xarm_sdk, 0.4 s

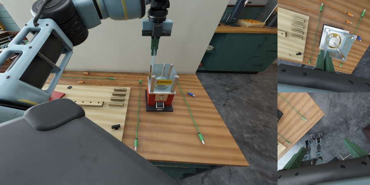R 378 -281 405, -1 1 -100, 0 -100 -1, 110. L 577 227 321, 0 0 -100, 52 -86 0, 2. Base. Head 32 45. Camera 155 43 520, 60 37 -71, 53 -85 0
right.set_servo_cartesian([378.3, -280.7, 405.4, -179.6, 0.5, 0.2])
right.set_gripper_position(850)
left.set_servo_cartesian([577.2, 227.3, 321.4, -180.0, 0.1, 31.2])
left.set_gripper_position(17)
base.move(0.0, 0.0, 0.0)
head.move(32.1, 45.2)

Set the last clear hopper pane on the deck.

right.set_servo_cartesian([378.4, -280.6, 405.4, -179.6, 0.5, 0.2])
left.set_servo_cartesian([576.8, 227.0, 305.3, -180.0, 0.1, 31.2])
left.set_gripper_position(1)
base.move(0.1, -0.1, 0.0)
